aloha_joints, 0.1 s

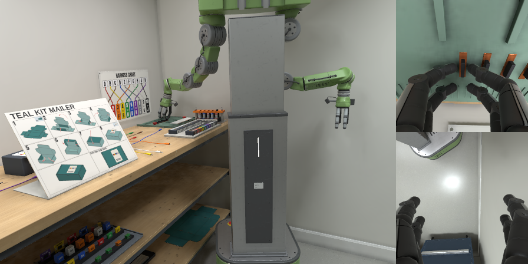R joints 98 -46 69 76 138 122 67, 40 -478 37, 0 0 -100, 89 -46 0, 126, tips 18 -74 147, 18 74 147, -18 74 147, -18 -74 147. L joints 37 24 25 43 21 -94 -32, 527 574 30, 10 24 -97, -92 40 0, 15, tips 18 16 147, 18 -15 147, -18 -16 147, -18 16 147. Torso joints 811. Base. Camera -1508 200 370, 97 6 -22, 5 -100 -5
[0.646, 0.421, 0.438, 0.742, 0.363, -1.641, -0.553, 0.12, 0.018, 0.016, 0.147, 0.018, -0.015, 0.147, -0.018, -0.016, 0.147, -0.018, 0.016, 0.147, 1.715, -0.802, 1.202, 1.319, 2.406, 2.131, 1.173, 1.00, 0.018, -0.074, 0.147, 0.018, 0.074, 0.147, -0.018, 0.074, 0.147, -0.018, -0.074, 0.147, 0.811, 0.000, 0.000, 0.000]

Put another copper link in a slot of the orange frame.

[0.646, 0.421, 0.438, 0.742, 0.362, -1.639, -0.554, 0.09, 0.018, 0.013, 0.147, 0.018, -0.011, 0.147, -0.018, -0.013, 0.147, -0.018, 0.012, 0.147, 1.715, -0.802, 1.202, 1.319, 2.406, 2.131, 1.173, 1.00, 0.018, -0.074, 0.147, 0.018, 0.074, 0.147, -0.018, 0.074, 0.147, -0.018, -0.074, 0.147, 0.811, 0.000, 0.000, 0.000]
